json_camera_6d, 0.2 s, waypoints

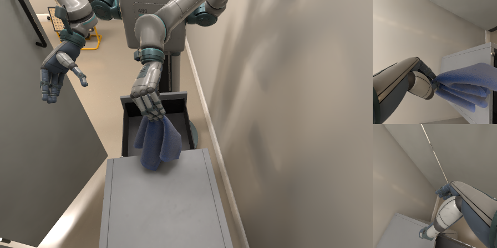R -331 -92 553, 36 93 -8, -93 37 7, 93, tips 15 -10 122, 21 103 119, 4 105 123, -13 105 119, -28 101 98. L -85 -26 558, 35 83 43, 51 -56 66, 0, tips 16 -47 118, 18 -62 122, 3 -57 122, -12 -54 120, -27 -56 107. Camera 1419, 5 -62 -78
{"right": {"position": [-0.331, -0.092, 0.553], "rotation": [-0.091, -0.048, -0.995, -0.928, 0.367, 0.067], "gripper": 0.093, "thumb": [0.015, -0.010, 0.122], "index": [0.021, 0.103, 0.119], "middle": [0.004, 0.105, 0.123], "ring": [-0.013, 0.105, 0.119], "little": [-0.028, 0.101, 0.098]}, "left": {"position": [-0.085, -0.026, 0.558], "rotation": [-0.785, 0.012, 0.619, 0.509, -0.556, 0.656], "gripper": 0.000, "thumb": [0.016, -0.047, 0.118], "index": [0.018, -0.062, 0.122], "middle": [0.003, -0.057, 0.122], "ring": [-0.012, -0.054, 0.120], "little": [-0.027, -0.056, 0.107]}}

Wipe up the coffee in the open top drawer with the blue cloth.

{"right": {"position": [-0.331, -0.092, 0.553], "rotation": [-0.091, -0.048, -0.995, -0.928, 0.367, 0.067], "gripper": 0.093, "thumb": [0.015, -0.010, 0.122], "index": [0.021, 0.103, 0.119], "middle": [0.004, 0.105, 0.123], "ring": [-0.013, 0.105, 0.119], "little": [-0.028, 0.101, 0.098]}, "left": {"position": [-0.096, -0.067, 0.597], "rotation": [-0.823, 0.055, 0.565, 0.437, -0.573, 0.693], "gripper": 0.000, "thumb": [0.020, -0.070, 0.104], "index": [0.020, -0.040, 0.115], "middle": [0.004, -0.050, 0.118], "ring": [-0.012, -0.054, 0.120], "little": [-0.027, -0.056, 0.107]}}
